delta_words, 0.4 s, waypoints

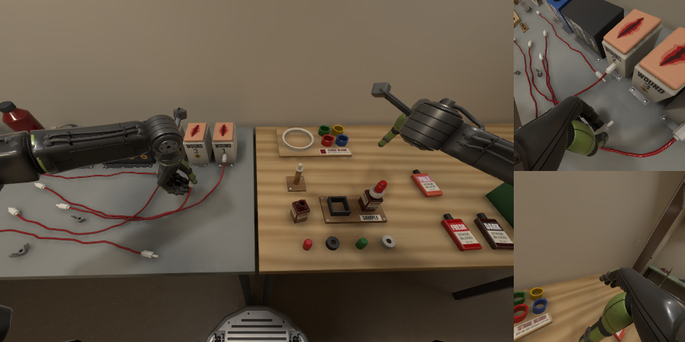R 367 350 438, 9 88 46, 74 -36 56, 96, tips 15 -12 123, 21 106 124, 4 106 125, -13 107 122, -28 104 102. L -200 513 388, 45 89 6, 89 -44 -15, 8, tips 16 -37 124, 17 -61 125, 4 -60 125, -13 -54 122, -28 -55 109. Base. Head 0 50. Camera 574, 0 77 64, 100 0 0

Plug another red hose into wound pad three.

R right 0t500500500i500500500m500500500r500500500l500500500 L left 3 down 6 away 29 tipaway 0 close 8t504467483i502522491m501510496r500500500l500500500 B500500500
